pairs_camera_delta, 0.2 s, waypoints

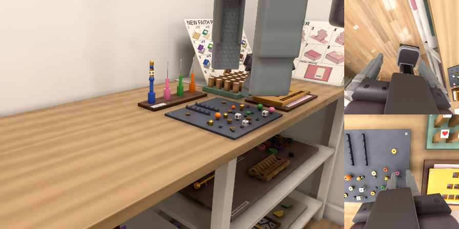R 244 -74 990, -28 84 47, 55 -27 79, 25. L 65 -43 274, -2 94 33, -15 -33 93, 94. Base. Camera 303, 3 -94 -33

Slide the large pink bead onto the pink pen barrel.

R: position x=+31 y=+16 z=-30 rotation rx=-5.1 ry=+4.2 rz=-6.2 | L: position x=+0 y=+0 z=+0 rotation rx=+0.1 ry=+0.0 rz=+0.1 | base forward=+0 left=+0 turn_left=+0.0
